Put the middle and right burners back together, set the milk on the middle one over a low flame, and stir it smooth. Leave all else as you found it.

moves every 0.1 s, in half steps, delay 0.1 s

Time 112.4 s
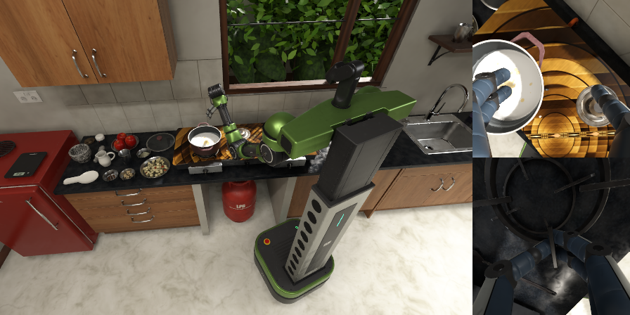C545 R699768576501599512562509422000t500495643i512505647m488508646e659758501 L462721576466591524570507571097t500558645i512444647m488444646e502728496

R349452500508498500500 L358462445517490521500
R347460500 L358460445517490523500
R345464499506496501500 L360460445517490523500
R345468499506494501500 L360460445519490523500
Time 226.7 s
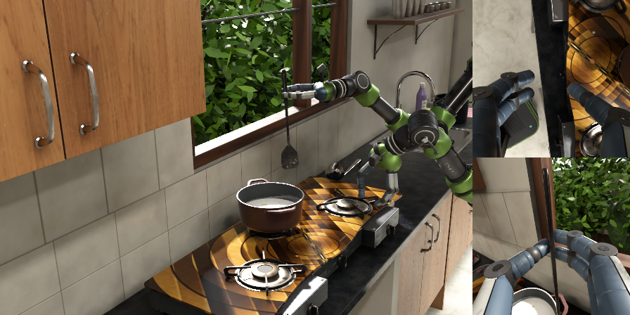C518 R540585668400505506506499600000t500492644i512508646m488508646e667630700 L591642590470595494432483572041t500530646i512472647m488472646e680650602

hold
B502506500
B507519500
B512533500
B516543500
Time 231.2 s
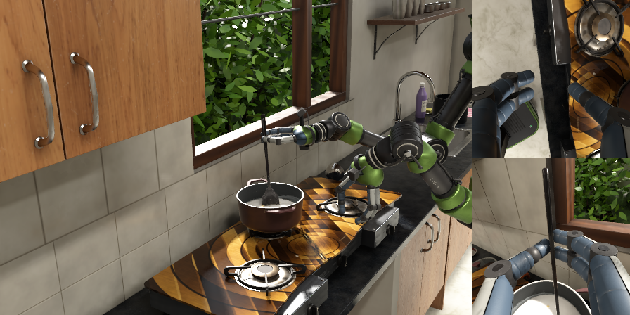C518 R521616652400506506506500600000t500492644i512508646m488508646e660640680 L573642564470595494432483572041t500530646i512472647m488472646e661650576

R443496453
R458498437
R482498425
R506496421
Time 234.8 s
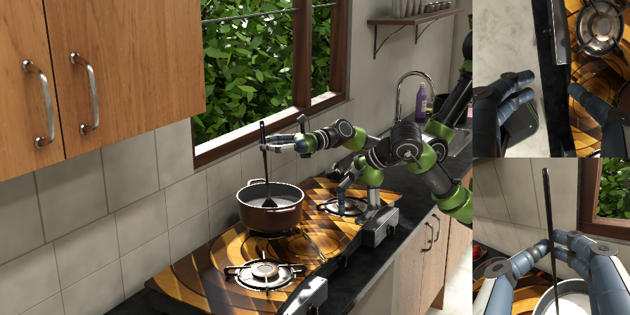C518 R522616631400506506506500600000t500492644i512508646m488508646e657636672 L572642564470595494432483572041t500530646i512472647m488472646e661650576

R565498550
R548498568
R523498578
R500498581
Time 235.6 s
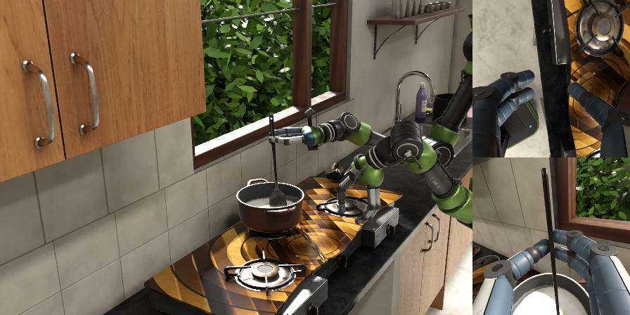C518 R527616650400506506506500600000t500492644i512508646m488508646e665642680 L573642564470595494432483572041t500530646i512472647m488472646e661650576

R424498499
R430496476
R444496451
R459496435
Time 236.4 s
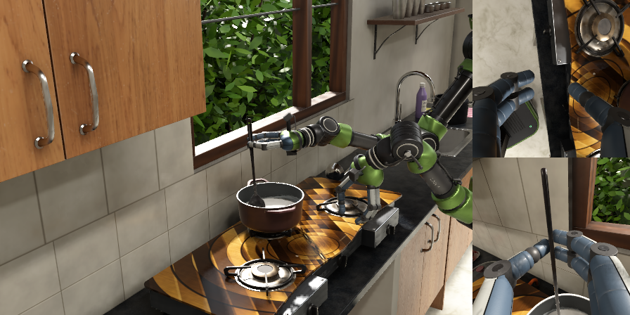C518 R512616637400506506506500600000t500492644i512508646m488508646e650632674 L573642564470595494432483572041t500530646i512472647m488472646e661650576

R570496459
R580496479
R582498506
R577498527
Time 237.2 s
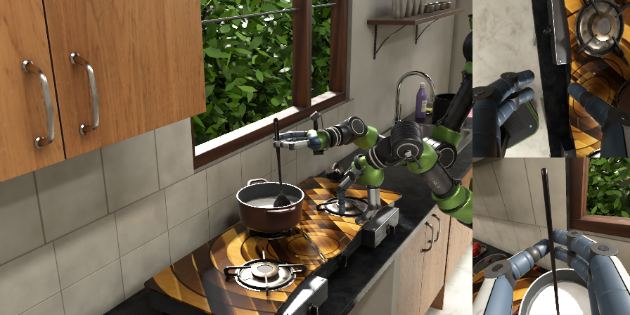C518 R532616639400506506506500600000t500492644i512508646m488508646e666642676 L573642564470595494432483572041t500530646i512472647m488472646e661650576

R475498574
R454498566
R437498545
R426498526
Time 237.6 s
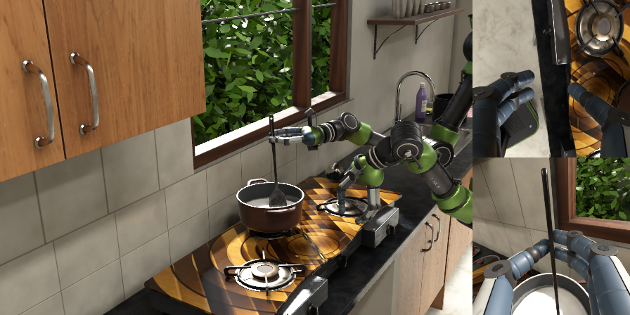C518 R527616650400506506506500600000t500492644i512508646m488508646e665642680 L573642564470595494432483572041t500530646i512472647m488472646e661650576

R424498499
R430496476
R444496451
R459496435
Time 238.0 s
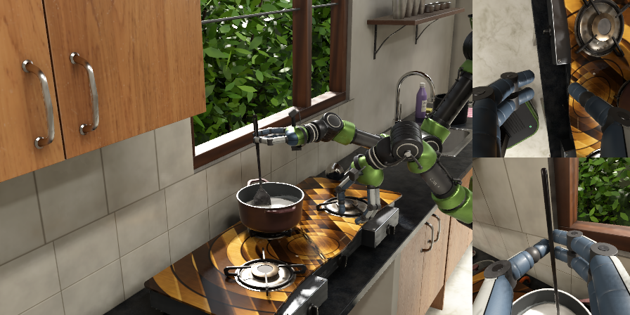C518 R514616648400506506506500600000t500492644i512508646m488508646e653635678 L572642564470595494432483572041t500530646i512472647m488472646e661650576

R482498425
R506498421
R531498428
R552496439
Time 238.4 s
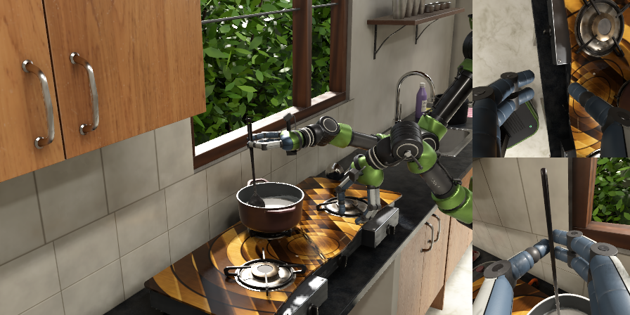C518 R512616638400506506506500600000t500492645i512508646m488508646e650632674 L573642564470595494432483572041t500530646i512472647m488472646e661650576

R570496459
R580496479
R582498506
R577498527
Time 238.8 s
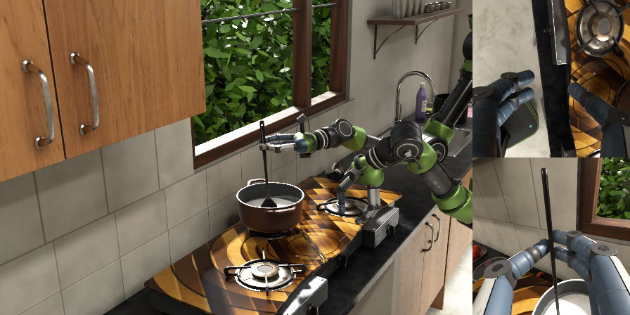C518 R524616631400506506506500600000t500492645i512508646m488508646e659638672 L573642564470595494432483572041t500530646i512472647m488472646e661650576

R565498550
R548498563
R531498552
hold
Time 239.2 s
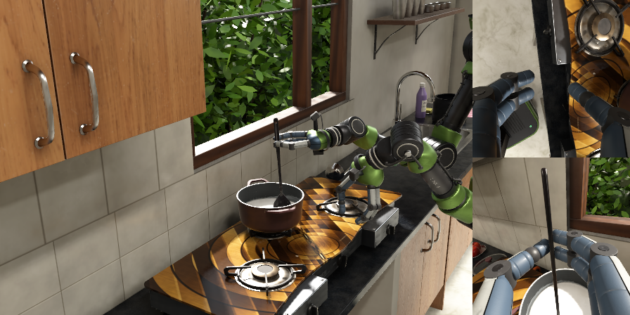C518 R532616638400506506506500600000t500492645i512508646m488508646e666642676 L573642564470595494432483572041t500530646i512472647m488472646e661650576

hold
hold
hold
hold
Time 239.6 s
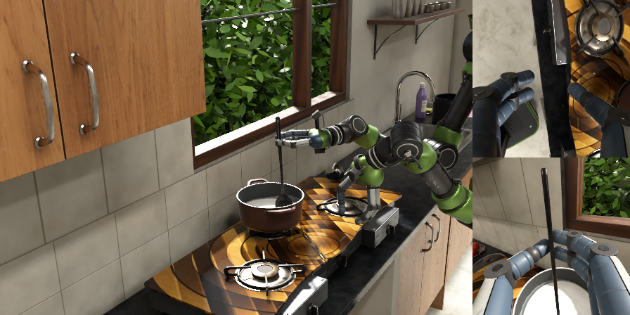C518 R533616641400506506506500600000t500492645i512508646m488508646e668643677 L573642564470595494432483572041t500530646i512472647m488472646e661650576

hold
hold
hold
hold
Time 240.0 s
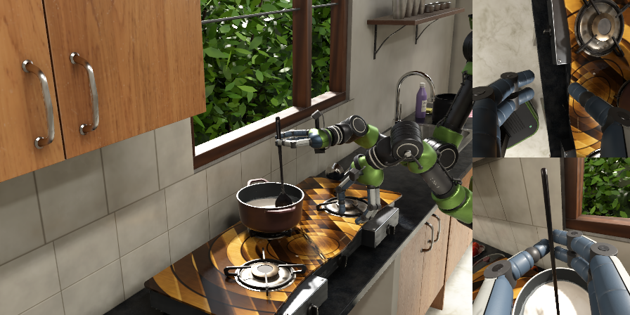C518 R533616641400506506506500600000t500492645i512508646m488508646e668643677 L573642564470595494432483572041t500530646i512472647m488472646e661650576

R496472502
R488446503
R482424504
R480416502
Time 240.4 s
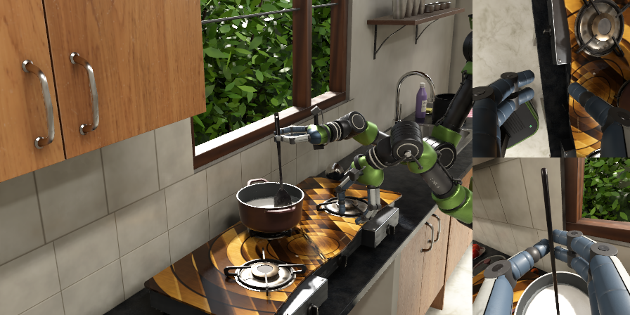C518 R532611641400506506506500600000t500492645i512508646m488508646e666642677 L573642564470595494432483572041t500530646i512472647m488472646e661650576

R482408504
R485404503
R488410503
R490422503
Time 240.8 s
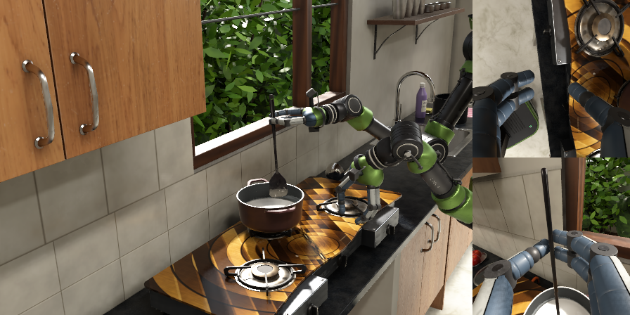C518 R528597641400506506506500600000t500492645i512508646m488508646e658638675 L573642564470595494432483572041t500530646i512472647m488472646e661650576

R493446502
hold
R502486501
R505494504500500503500
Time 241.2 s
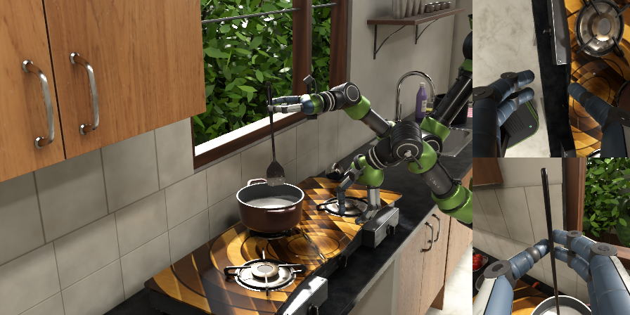C518 R527589641400506506506500600000t500492645i512508646m488508646e653634674 L573642564470595494432483572041t500530646i512472647m488472646e661650576

R514496508503498502500
R528500519508498503500
R558502543518494506500
R588506569528492509500
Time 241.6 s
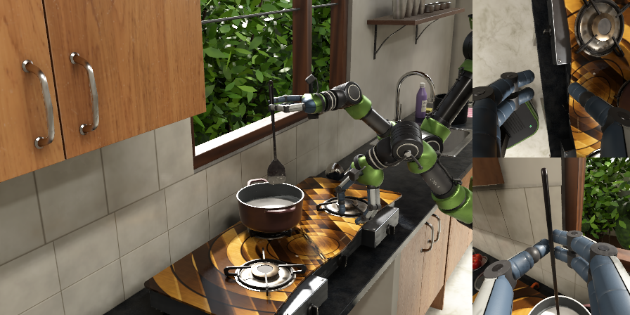C518 R529589643400504505505497600000t500492645i512508646m488508646e654635675 L573642564470595494432483572041t500530646i512472647m488472646e661650576

R612510587537490511500
R621514595539490512500
R624522594541488512500
R623532593541488512500
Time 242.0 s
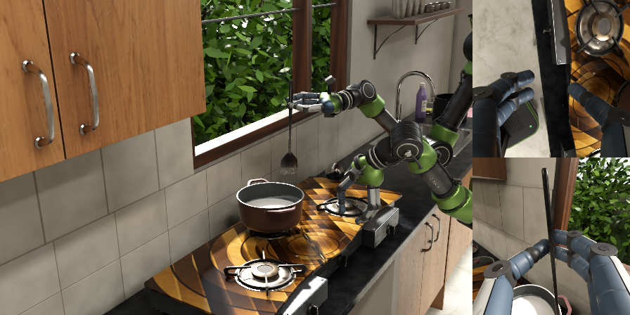C518 R545591656400498500500479598000t500492645i512508646m488508646e665642682 L573642564470595494432483572041t500530646i512472647m488472646e661650576

R618546589541488512500
R615560587541488512500
R610574583543488513500
R607584581543488513500
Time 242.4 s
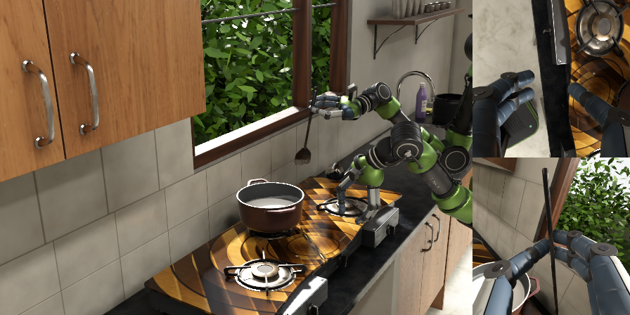C518 R564598670401492492496457590000t500492645i512508646m488508646e683649688 L573642564470595494432483572041t500530646i512472647m488472646e661650576

R604590581540490514500
R603594580540490514500
R601596579540488514500
R602598577541488512500
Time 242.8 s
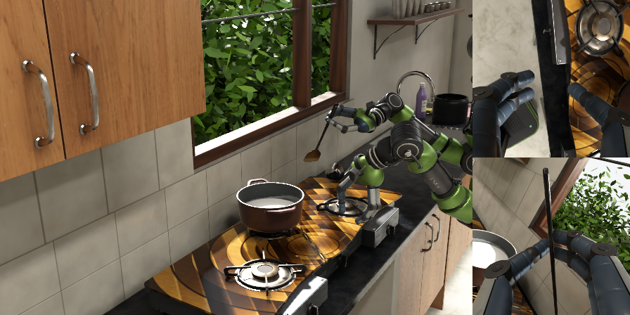C518 R580612683402487483495437578000t500492645i512508646m488507646e704652688 L573642564470595494432483572041t500530646i512472647m488472646e661650576

R601598579541488512500
R597594573540490511500
R572568554528492509500
R541538529516496505500
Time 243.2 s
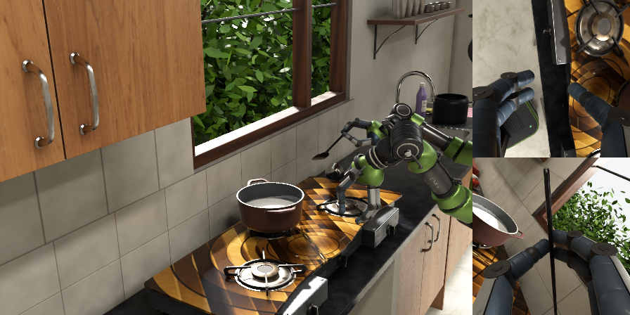C518 R597629696405486473495420560000t500492645i512508646m488507646e719650680 L573642564470595494432483572041t500530646i512472647m488472646e661650576

R517516511
hold
hold
hold
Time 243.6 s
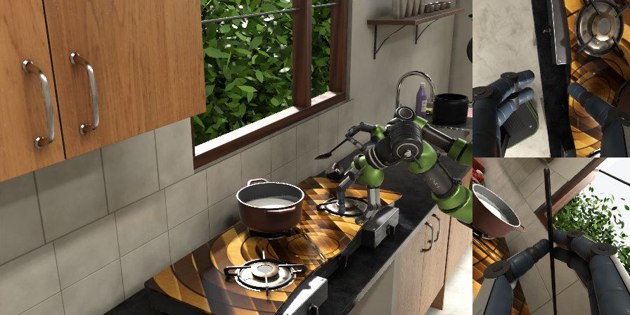C518 R599631697405486472495418558000t500492645i512508646m488507646e720650679 L573642564470595494432483572041t500530646i512472647m488472646e661650576

R533530526514498505500
R565560550527494508500
R587584568535490510500
R591590571537486511500
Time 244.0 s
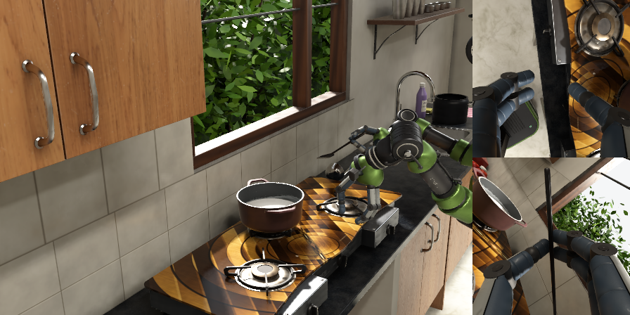C518 R606638703406486468497412548000t500492645i512508646m488507646e721649675 L573642564470595494432483572041t500530646i512472647m488472646e661650576

R588594569535484510500
R584594568533482510500
R578594563529478508500
R574592561526476505500
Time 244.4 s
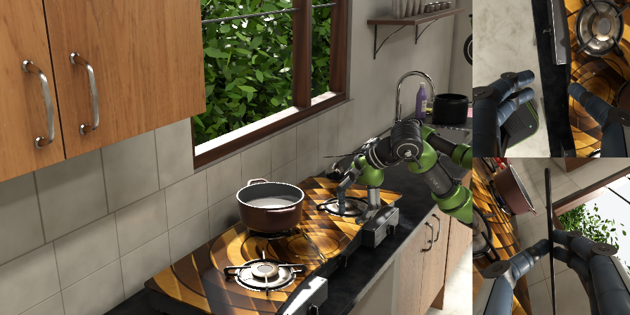C518 R618652713410487458498406533000t500491645i512508646m488507646e718649672 L573642564470595494432483572041t500530646i512472647m488472646e661650576

R569590558525476504500
R565590556523474506500
R563590556523474506500
R561590555523474503500
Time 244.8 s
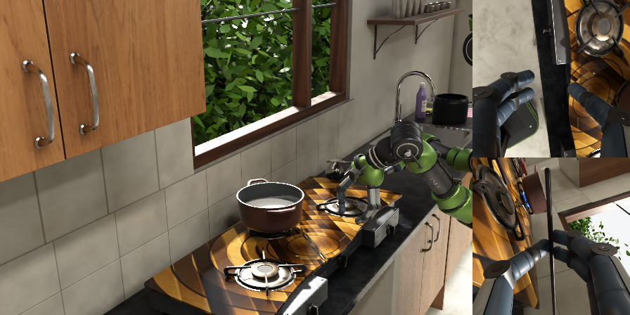C518 R630668723418491443498402518000t500491645i512508646m488507646e710651679 L573642564470595494432483572041t500530646i512472647m488472646e661650576

R561586552524474501500
R556584549524474498500
R550580544525474494500
R542574538526476490500
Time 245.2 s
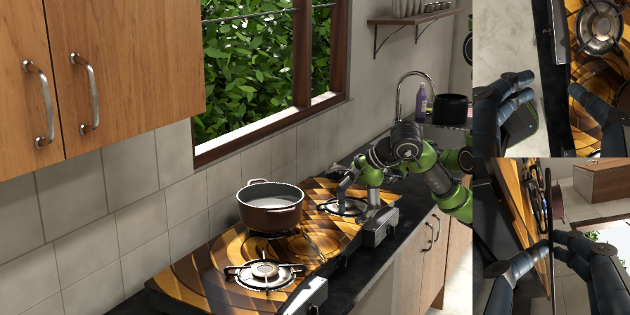C518 R638681730426498433497400507000t500491645i512508646m488507646e706652687 L573642564470595494432483572041t500530646i512472647m488472646e661650576

R532568530528478484500
R526562522532480479500
R516558515534482473500
R510554510533484470500
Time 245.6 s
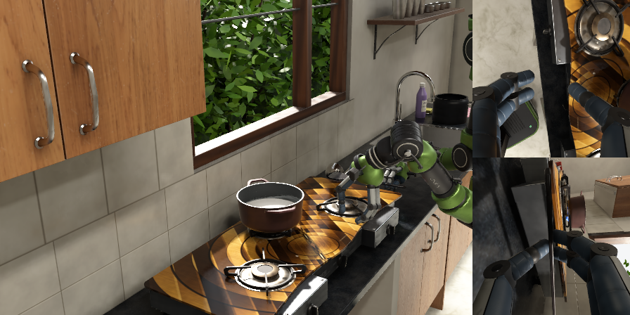C518 R644694735437518425487402488000t500491645i512508646m488507646e704651695 L573642564470595494432483572041t500530646i512472647m488472646e661650576

R507548508535486469500
R505544506535488471500
R502536504534490476500
R502530501532494479500
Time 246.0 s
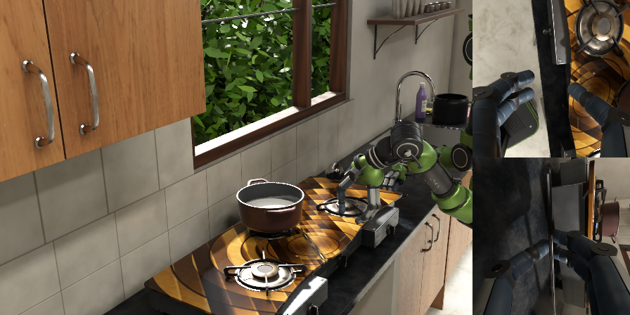C518 R645701736446539425474408471000t500491645i512508646m488507646e703651695 L573642564470595494432483572041t500530646i512472647m488472646e661650576

R501526498532496482500
R501524496532496482500
R500522497532496485500
R500520497529496485500
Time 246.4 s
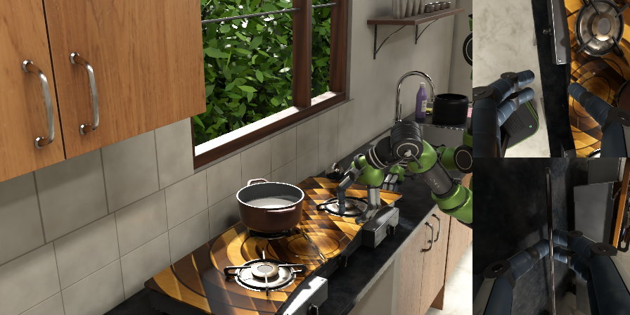C518 R645706737453557432466418455000t500491645i512508646m488507646e704652691 L573642564470595494432483572041t500530646i512472647m488472646e661650576

R500514497521496489500
R501506498
hold
hold
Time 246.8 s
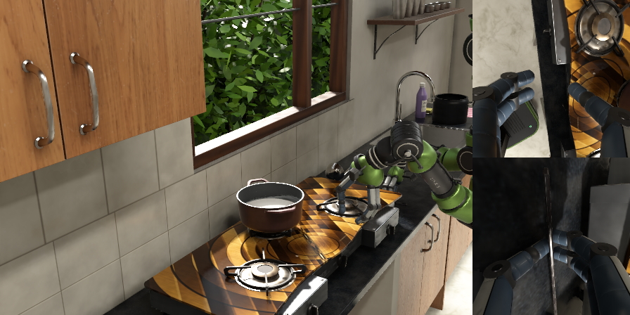C518 R645709736458567438462426445000t500491645i512508646m488507646e706652688 L573642564470595494432483572041t500530646i512472647m488472646e661650576

hold
hold
hold
R501500498
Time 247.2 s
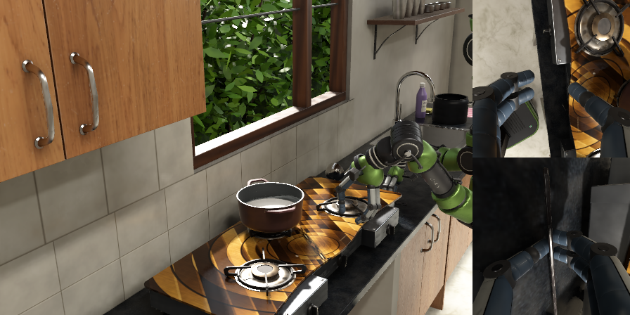C518 R645709736458567439462426445000t500491645i512508646m488507646e706652688 L573642564470595494432483572041t500530646i512472647m488472646e661650576

R500502497
hold
hold
hold
